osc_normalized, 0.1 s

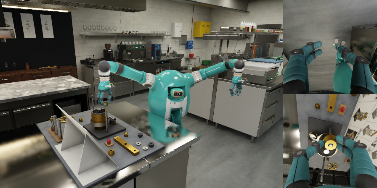R 390 -635 247, -1 -2 -100, 64 -77 1, 28, tips 0 -23 145, 12 22 146, -12 22 146. L 364 385 218, -1 0 -100, 27 -96 0, 40, tips 0 29 145, 12 -28 146, -12 -28 146. Base. Camera 1537 -716 658, -92 26 -30, 27 96 0

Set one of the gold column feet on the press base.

[0.001, 0.003, -0.025, -0.033, 0.042, 0.000, 0.78, 0.000, 0.000, 0.000, 0.000, 0.000, 0.000, 0.000, 0.000, 0.000, 0.000, 0.000, 0.000, 0.000, 0.000, 0.000, 0.36, 0.000, 0.000, 0.000, 0.000, 0.000, 0.000, 0.000, 0.000, 0.000, 0.000, 0.000, 0.000]
